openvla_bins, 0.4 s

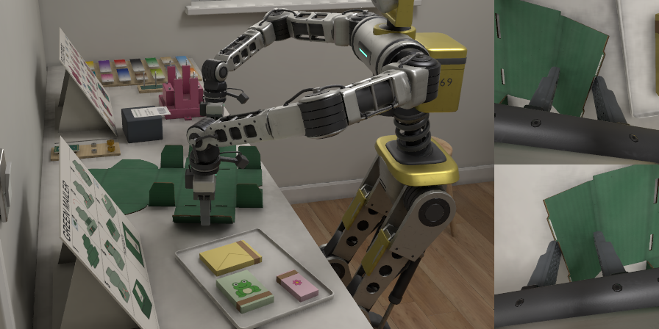R -93 -74 1931, -1 94 35, 0 35 -94, 44. L -96 115 1518, -1 87 50, -1 50 -87, 44. Base. Camera 792, 1 -91 -42

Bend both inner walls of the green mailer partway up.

128 127 104 126 128 128 101 128 110 142 131 128 128 101 128 128 128
